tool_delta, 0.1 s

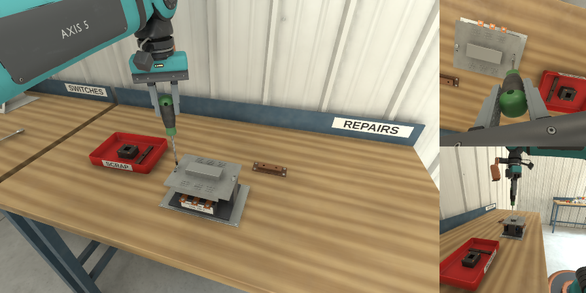R -125 242 479, 0 100 0, -99 0 -17, 31. Base. Camera 515, -1 59 81, 100 2 0

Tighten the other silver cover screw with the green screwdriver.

R500497500500500435469 B500500500
